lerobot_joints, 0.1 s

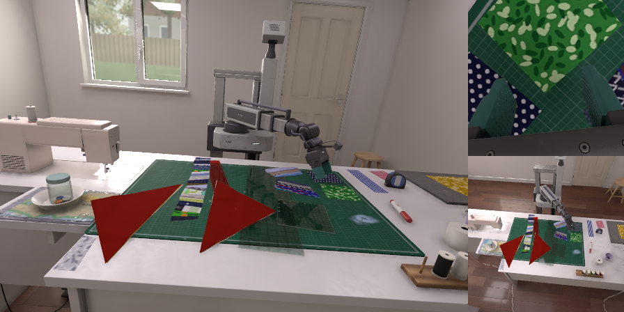R joints -34 65 65 9 -61 -19, 547 371 830, 33 39 -86, 78 -63 1, 70. Torso joints 517. Base. Camera 1492 -20 1187, -95 1 -31, -1 100 7
{"j1.pos": -34.4, "j2.pos": 64.9, "j3.pos": 64.8, "j4.pos": 9.3, "j5.pos": -60.6, "j6.pos": -19.3, "grip.pos": 74, "t1.pos": 517.1, "forward.pos": 0.0, "left.pos": 0.0, "turn_left.pos": 0.0}

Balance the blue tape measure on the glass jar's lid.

{"j1.pos": -39.2, "j2.pos": 79.1, "j3.pos": 79.1, "j4.pos": 11.6, "j5.pos": -61.0, "j6.pos": -22.8, "grip.pos": 74, "t1.pos": 518.0, "forward.pos": 0.0, "left.pos": -0.1, "turn_left.pos": 0.0}
